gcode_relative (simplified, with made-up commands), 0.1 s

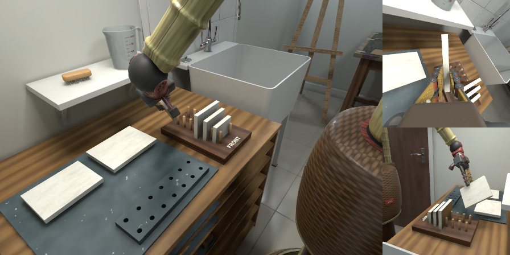R 619 228 945, 58 -49 -65, -20 -86 47, 15. Base. Camera 42 613 1310, 62 -55 -56, -67 -75 -1

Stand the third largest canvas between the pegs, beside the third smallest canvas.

G91 G1 X-1.0 Y-10.1 Z3.2 A4.0 B0.8 C-5.6 S0.3
